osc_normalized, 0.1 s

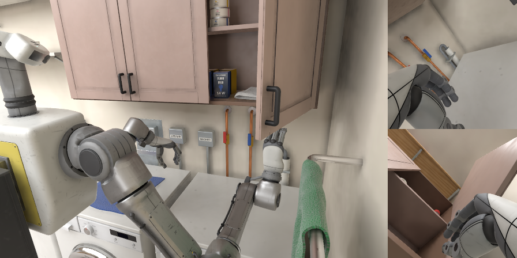R 549 -586 442, 91 -15 40, -39 7 92, 6, tips 17 40 135, 25 61 136, 6 62 136, -11 63 132. L 534 -139 262, 10 -9 -99, -70 70 -14, 39, tips 14 -23 134, 25 -78 135, 7 -78 135, -11 -79 132. Camera -328 -644 754, 87 38 -32, 39 -92 -5

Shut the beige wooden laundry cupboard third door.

[-0.060, -0.132, -0.002, -0.019, -0.104, 0.000, 0.88, 0.000, 0.000, 0.000, 0.000, 0.000, 0.000, 0.000, 0.000, 0.000, 0.000, 0.000, 0.000, 0.000, 0.000, 0.000, 0.000, 0.000, 0.000, 0.26, 0.000, 0.000, 0.000, 0.000, 0.000, 0.000, 0.000, 0.000, 0.000, 0.000, 0.000, 0.000]
